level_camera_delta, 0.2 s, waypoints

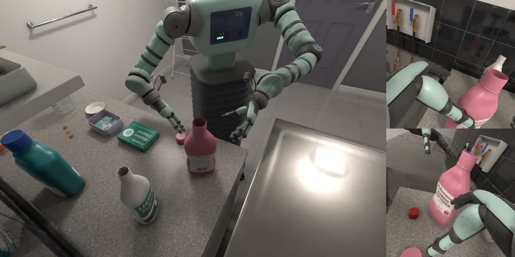R -92 479 502, 36 93 10, 48 -9 -87, 81, tips 13 -11 103, 18 89 104, 3 89 106. L 89 421 413, -87 47 -13, -14 1 99, 81, tips 13 10 103, 18 -89 104, 3 -89 105. Camera 644, -4 72 70, 100 6 0

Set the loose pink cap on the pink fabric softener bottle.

R503547544486479533500t500499500i500500500m500500500 L496507494501502497500
